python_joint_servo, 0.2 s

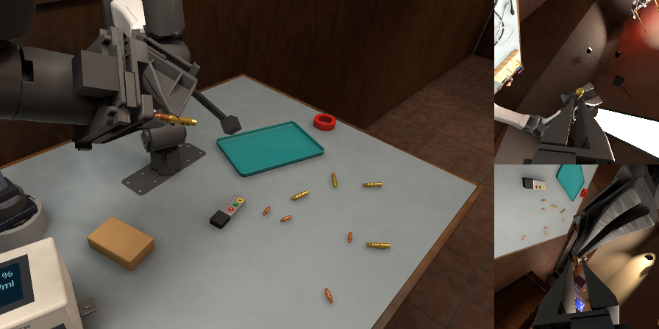R joints 50 3 84 28 67 38, 288 111 310, 23 89 -40, -56 46 69, 19. L joints 25 -63 154 -11 61 -54, 288 141 297, 59 -79 15, 34 41 85, 9. Camera 584 -111 527, -46 64 -62, 79 62 5
right.servo_j([0.865, 0.061, 1.473, 0.492, 1.161, 0.664])
right.gripper.move(0.019)
left.servo_j([0.428, -1.092, 2.684, -0.192, 1.071, -0.947])
left.gripper.move(0.009)

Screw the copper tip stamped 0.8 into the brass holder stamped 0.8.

right.servo_j([0.885, 0.060, 1.472, 0.470, 1.129, 0.251])
left.gripper.move(0.004)
